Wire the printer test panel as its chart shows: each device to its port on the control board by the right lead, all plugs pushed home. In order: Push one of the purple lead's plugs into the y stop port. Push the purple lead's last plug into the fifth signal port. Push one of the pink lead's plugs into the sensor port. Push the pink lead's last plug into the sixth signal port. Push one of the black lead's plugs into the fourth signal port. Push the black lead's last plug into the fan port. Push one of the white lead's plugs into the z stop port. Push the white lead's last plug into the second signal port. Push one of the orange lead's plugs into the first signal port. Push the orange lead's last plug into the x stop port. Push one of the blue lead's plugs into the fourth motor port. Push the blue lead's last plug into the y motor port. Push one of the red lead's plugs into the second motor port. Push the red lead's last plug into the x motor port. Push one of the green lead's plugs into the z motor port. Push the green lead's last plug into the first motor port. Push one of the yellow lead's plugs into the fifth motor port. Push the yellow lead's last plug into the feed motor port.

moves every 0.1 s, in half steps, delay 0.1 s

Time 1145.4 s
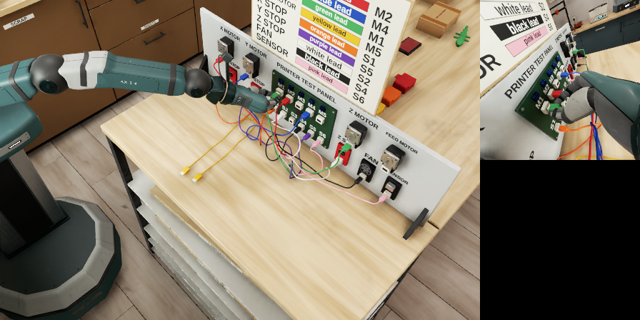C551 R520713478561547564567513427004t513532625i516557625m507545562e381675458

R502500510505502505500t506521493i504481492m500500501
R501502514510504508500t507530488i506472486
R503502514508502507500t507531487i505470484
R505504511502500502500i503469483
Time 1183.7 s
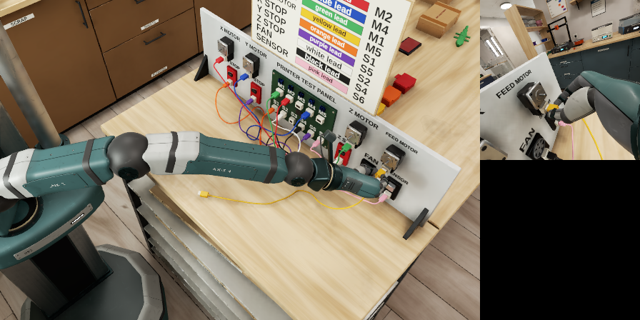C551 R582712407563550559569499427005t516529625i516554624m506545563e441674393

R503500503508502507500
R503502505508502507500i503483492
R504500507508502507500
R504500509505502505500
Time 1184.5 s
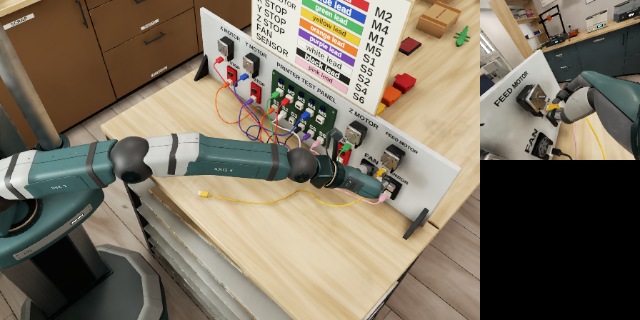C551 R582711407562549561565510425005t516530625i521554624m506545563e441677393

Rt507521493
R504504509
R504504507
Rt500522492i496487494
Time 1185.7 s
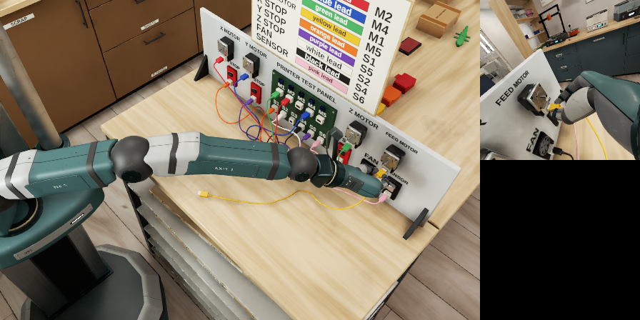C551 R582711408562549561565510425004t513533624i516557625m506545563e441677393

R503506505502500502500
hold
R503506505500500502500
hold
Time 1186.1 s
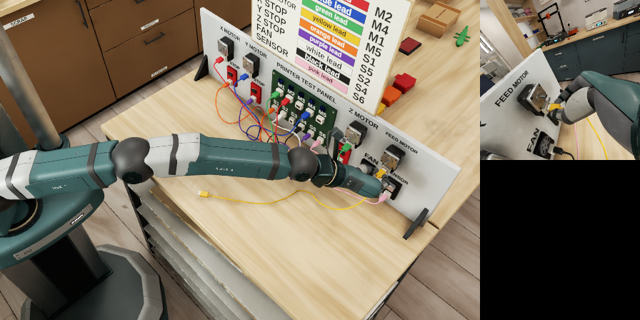C551 R582712408562549561565512425004t513533624i516557625m506545563e442678393

hold
R502504508505502505500
R500506510510504510500t506527490i505475489
R503508512510504508500t506530487i505472486
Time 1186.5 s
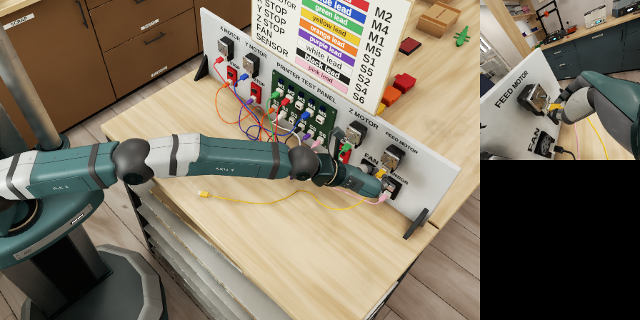C551 R582711408561549562564515424003t512533624i516558625m506545563e442679393

R505510511503500503500t506530487i506471486
R506506511495496497500
R508504510492494493500
R507502515492494493500
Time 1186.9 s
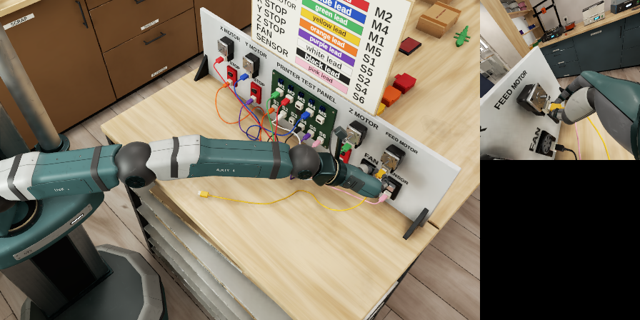C551 R582712408561549562563517424003t511534624i516558625m506545563e443682393

R504504518495494495500
R502504518500498500500
R502506520507502505500t509528489
R500510518510504510500
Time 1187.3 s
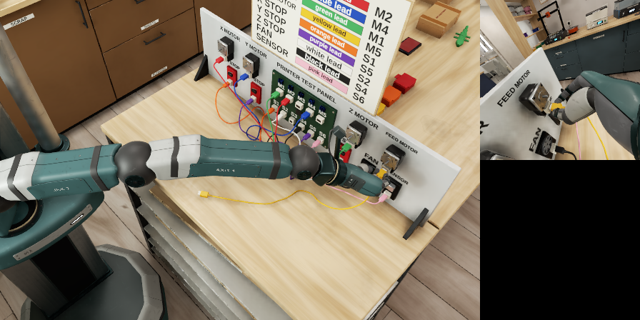C551 R583711409561549562565513425002t510536623i516559625m506545563e442681393

R496510517512506510500
R497508515508504507500t508528488
R497506513
R501506514496496499500
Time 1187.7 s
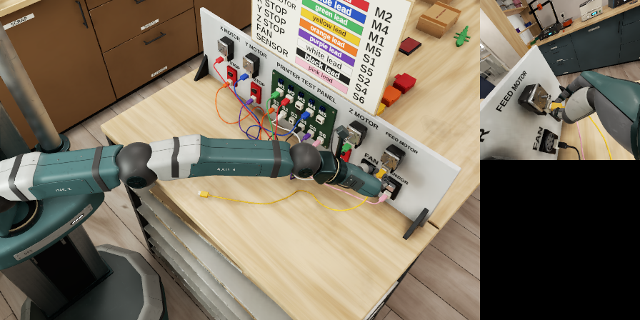C551 R583712409561548563561522424001t510537623i516560626m506545563e443683394

R503504514493494497500
hold
hold
R501506514t509529487i506468484
R499506513502500502500i507467483
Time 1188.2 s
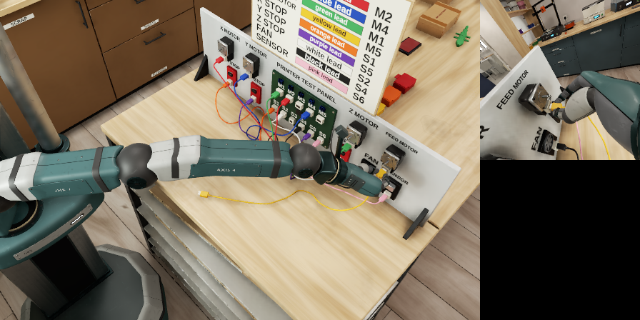C551 R583712409561549562563519424001t509536623i516560626m506545563e443683394

R498506511t509530486
R500506510502500502500
hold
R498506511500500502500
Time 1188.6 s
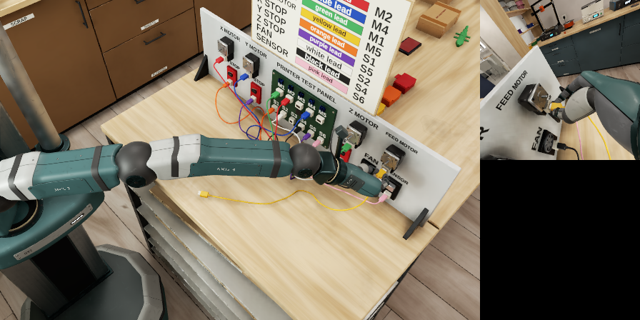C551 R583712409561548563562520424001t510536623i516560626m506545563e443682394

hold
hold
hold
R498506509502500500500t508526489i505471486
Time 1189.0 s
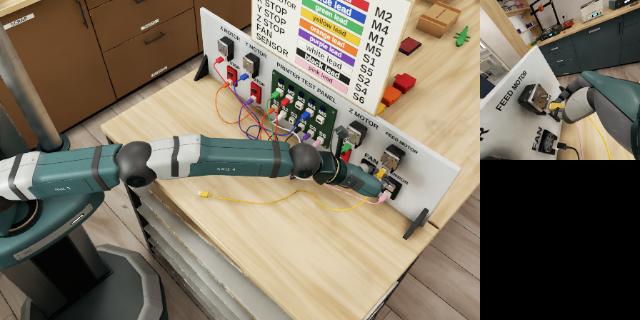C551 R583712409561548563562520424001t510536623i516560626m506545563e442682393

R500506508503502495500t508523491i505474488
R500506508504502491500t507521492i504476490
R499504506504502489500t507519493i503478491
R501506506504502489500i504479492
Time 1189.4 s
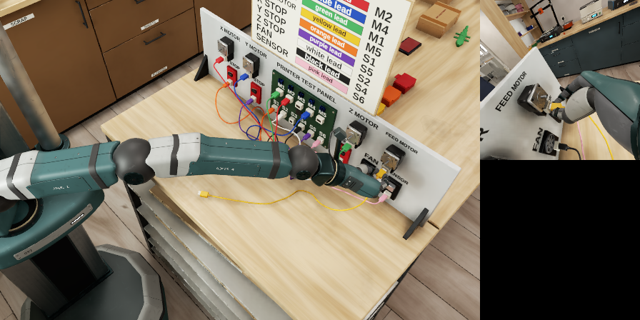C551 R583712409564545563562520424002t510536623i516559626m506545563e442679393

R501506506504502491500t507518494i504480492
R501504506503500493500t506517494
Ri501481492
hold
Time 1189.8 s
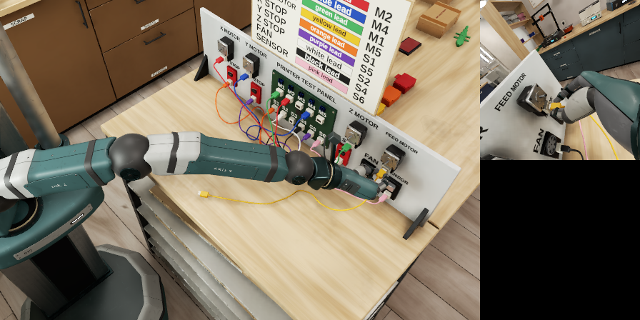C551 R582712409567539563562518423002t512536624i519559626m506545563e441675393

Rt505516495i501481493
hold
Ri501482493
Ri501482493
hold
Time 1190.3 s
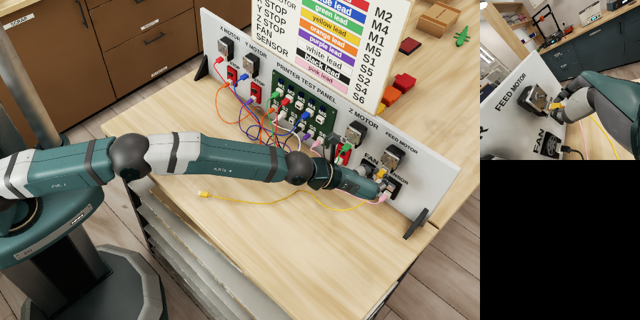C551 R582712409567538563562517423002t511535624i517560626m506545563e441675393

R503502505t506520493i504479492
Rt508530486i506469484
Rt508532485i506467483
R505500505t508532484i505466482
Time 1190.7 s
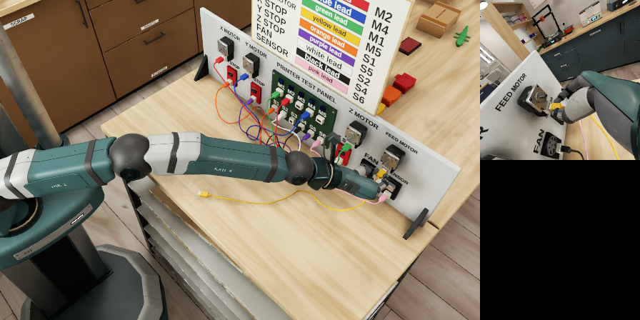C551 R582712409567538563562517423002t511536623i517559626m506545563e441676393

hold
Rt509532485
hold
hold
R502502508507502505500
